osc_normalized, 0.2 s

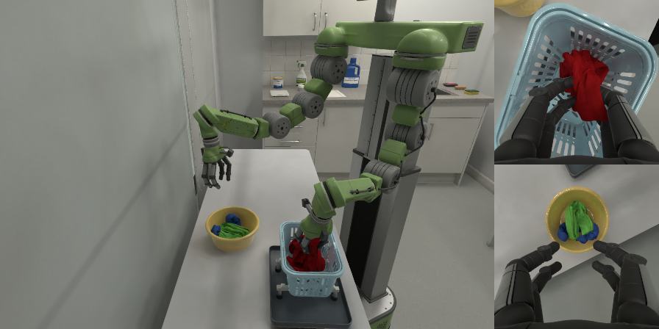R 616 -120 262, -8 12 -99, 82 58 0, 50, tips 18 -33 146, 18 33 146, -18 33 147, -18 -33 146. L 442 230 162, -3 -31 -95, -99 11 0, 0, tips 16 7 148, 18 -7 146, -18 -5 148, -18 9 147. Base. Camera 904 804 821, -36 -82 -45, -91 41 -2

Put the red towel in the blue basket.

[0.000, 0.000, 0.000, 0.000, 0.000, 0.000, 0.21, 0.000, 0.000, 0.000, 0.000, 0.000, 0.000, 0.000, 0.000, 0.000, 0.000, 0.000, 0.000, 0.000, 0.000, 0.000, 0.000, 0.000, 0.000, 1.00, 0.003, 0.209, 0.142, 0.000, -0.222, 0.208, 0.000, -0.219, 0.231, 0.000, 0.220, 0.209, 0.000, 0.000, 0.000]
